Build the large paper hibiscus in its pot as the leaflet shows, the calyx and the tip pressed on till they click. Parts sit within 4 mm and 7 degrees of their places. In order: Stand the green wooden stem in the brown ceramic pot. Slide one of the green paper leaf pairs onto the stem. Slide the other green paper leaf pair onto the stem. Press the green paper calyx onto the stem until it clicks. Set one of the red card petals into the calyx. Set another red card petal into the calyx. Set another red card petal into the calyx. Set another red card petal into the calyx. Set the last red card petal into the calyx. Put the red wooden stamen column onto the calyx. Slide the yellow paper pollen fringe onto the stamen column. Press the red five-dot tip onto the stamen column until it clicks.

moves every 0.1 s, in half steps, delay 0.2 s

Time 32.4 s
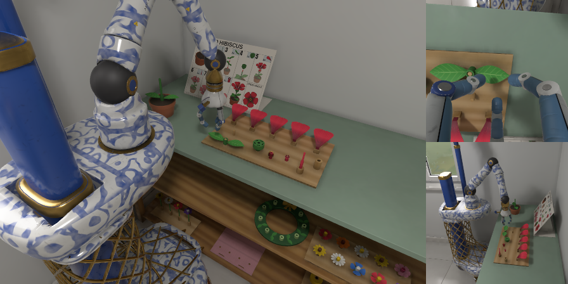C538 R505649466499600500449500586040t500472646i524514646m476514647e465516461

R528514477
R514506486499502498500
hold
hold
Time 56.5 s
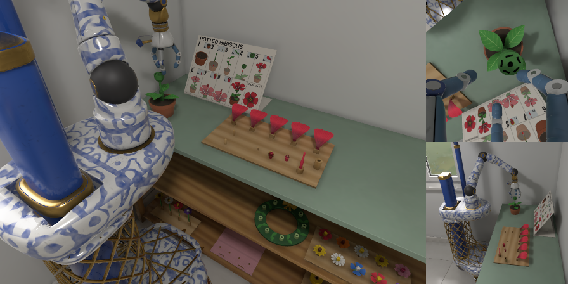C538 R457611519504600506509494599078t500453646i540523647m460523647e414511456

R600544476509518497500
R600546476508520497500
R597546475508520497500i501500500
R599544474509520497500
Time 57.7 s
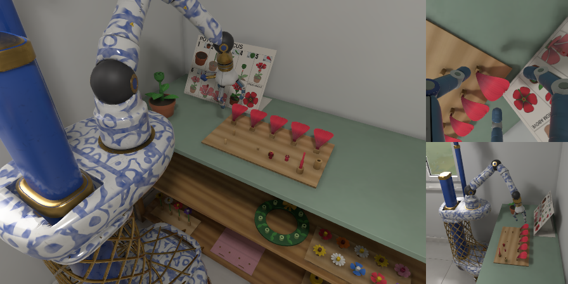C538 R521640503513597521548475584089t500448646i545526647m454526647e456525473

R520508497504504499500
hold
R500498500500500500500
hold
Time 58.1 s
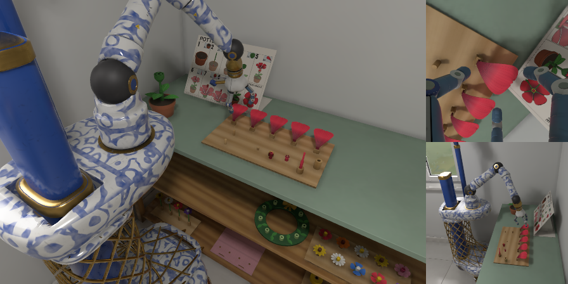C538 R527643502514596523551473582089t500448646i545526647m454526647e461527473

hold
R496522495
R492540490
R494540489
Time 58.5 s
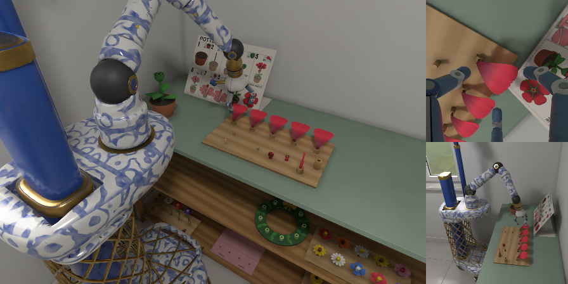C538 R527643502514596523551473582089t500448646i545526647m454526647e461527473

R495528493
R499518498
R501510504
R505502507
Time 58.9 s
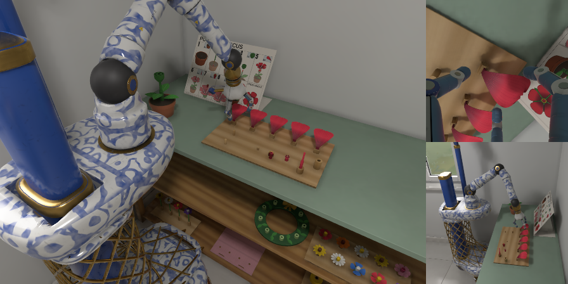C538 R526652500514596523551473582089t500448646i545526647m454526647e464530474

R505500509t500503500i497499500m502499500
R505500509t500505500i496498500m504498500
Rt500505500i496498500
R501498504i497498500m504498500
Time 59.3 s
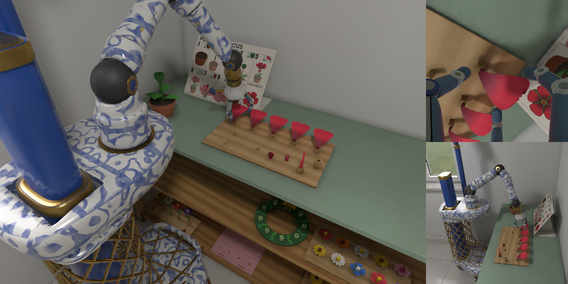C538 R527652502514596523551473582085t500450646i544525647m456526647e465532475

Rm503499500
R501500502
hold
hold
hold
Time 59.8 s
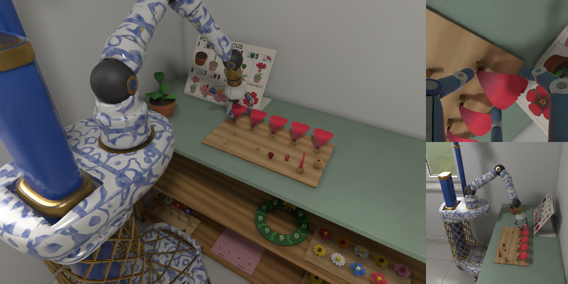C538 R527652503514596523551473582082t500453646i543524647m457524647e465532475

R499498498
R499496496
R499494498
R499492498
R499492498
R500492500
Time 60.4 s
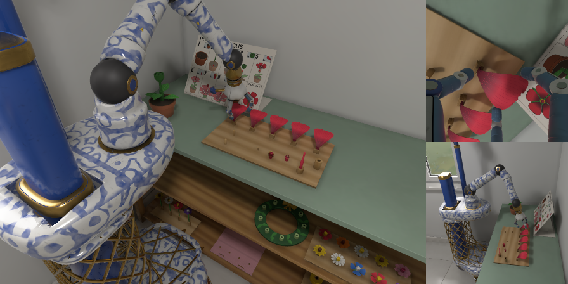C538 R527651502514596523551473582082t500453646i543524647m457524647e464531474

hold
hold
hold
R500494500
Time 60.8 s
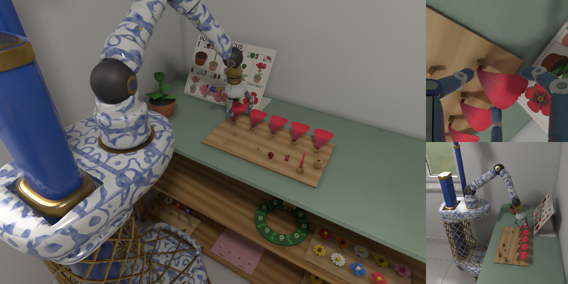C538 R527650502514596523551473582082t500453646i543524647m457524647e464530474

R500486500
R499482498
R499478498e485492499
R500472500
R496468501498502501500
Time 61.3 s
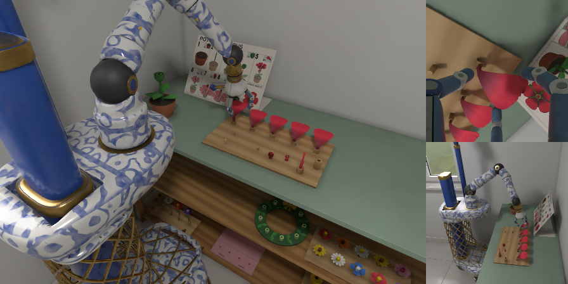C538 R527647502514596523551473582082t500453646i543524647m457524647e463529473

R482468503497514503500
R462470506498530507500
R438466510497548510500
R421458512493564511500
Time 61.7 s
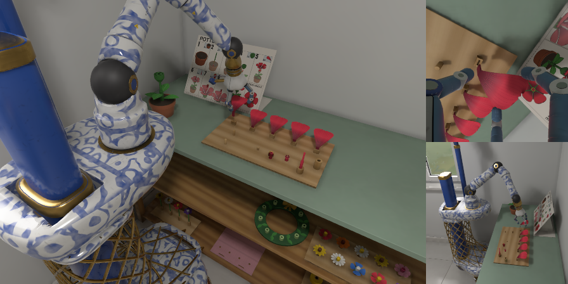C538 R524640503514597521558475578081t500453646i543524647m457525647e455525473

R411452514492570512500e384502509
R407450515493574511500e382508503
R406450516492576507500e387512495
R406448516491576505500e394518490
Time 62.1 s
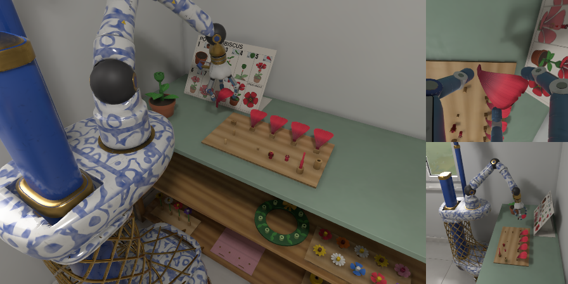C538 R509632505514598512586482548081t500453646i543524647m457525647e437523474

R406448516492576503500e400524488
R406450516492578501500e410528487
R406450516491578499500e420532485
R406450516490576497500e431534485
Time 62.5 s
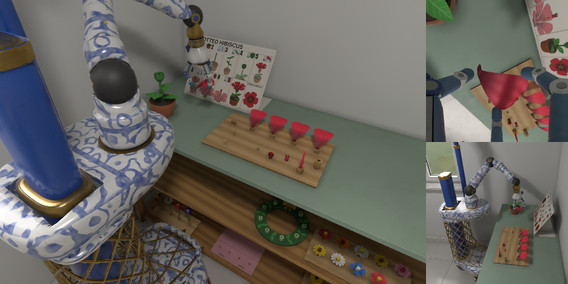C538 R485618508513599499598487486081t500453646i543524647m457525647e409528470

R406450516492574495500e438534487
R407450515491574493500e446534488
R411454514492572490500
R420460515492566490500
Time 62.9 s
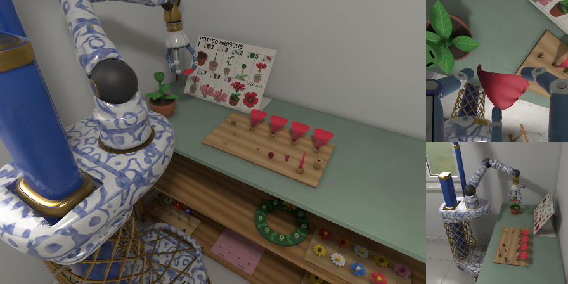C538 R464607511513598486574481435081t500453646i543524647m457525647e394535466

R436478511493550492500
R456496508493534494500
R478500504497520497500
hold
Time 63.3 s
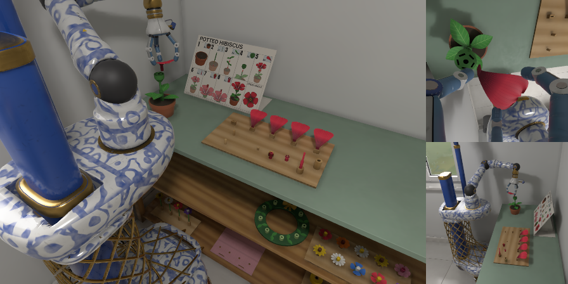C538 R448600513512596476538473411081t500453646i543524647m457525647e388540465

R500500500
hold
hold
R500500500
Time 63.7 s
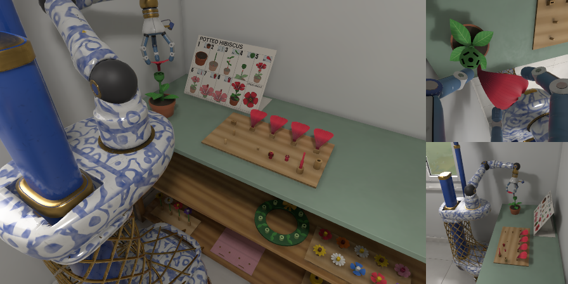C538 R446600513512596475532472409081t500453646i543524647m457525647e388541465

R500506500
R500518500
R499522498500498500500
R501518497
R502516499
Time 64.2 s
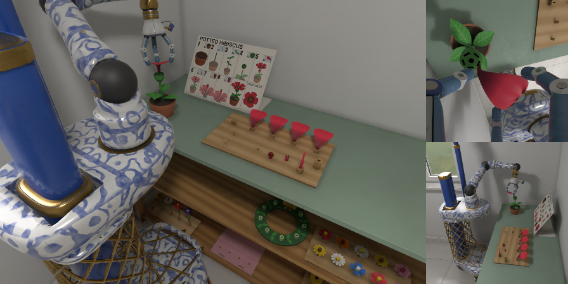C538 R446603513512596475532472410081t500453646i543524647m457525647e388542466

R500516500e495514504
R498516501
R499518503
R501516502
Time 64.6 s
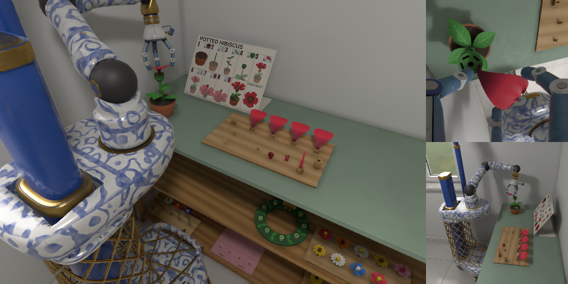C538 R446606513512596475533472410081t500453646i543524647m457525647e387543466

hold
hold
hold
Rt500499500m502499500
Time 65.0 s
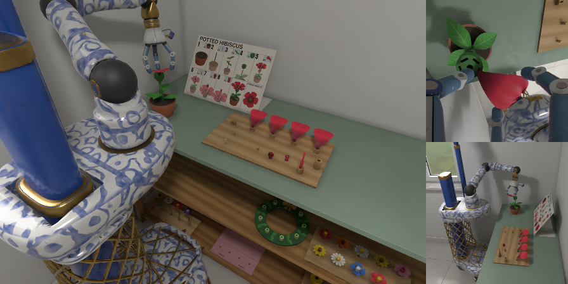C538 R446609514512596475533472410081t500453646i543524647m457525647e387545467

R500500500t500497500i500501500m500500499
Rt500495500i502502500m498501500
Rt500495500i502503500m498502500
Ri502502500m498502500
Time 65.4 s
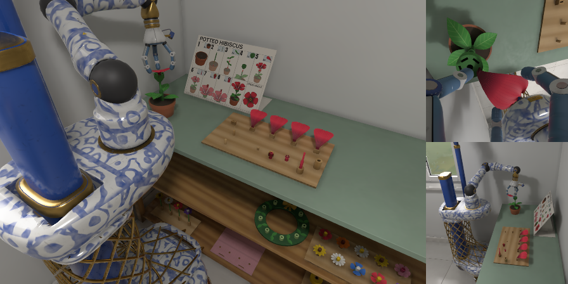C538 R446609514512596475533472410084t500450646i544524647m456525647e387545467

Rm499501500
R500494500
R500484500
R500474500
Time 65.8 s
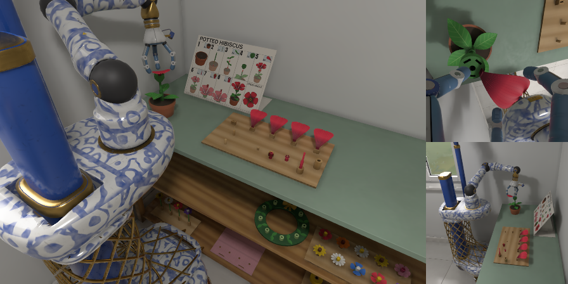C538 R446609514512596475533472410089t500447646i545526647m454526647e387545467

R500464500
R500462500
R502466499
R502478499
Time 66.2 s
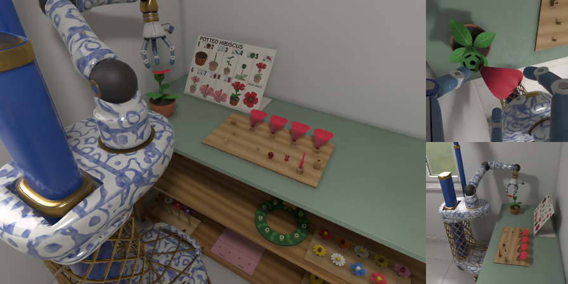C538 R446602514512596475533473410089t500447646i545526647m454526647e388541466

R500490500
hold
hold
R519502495501488504500
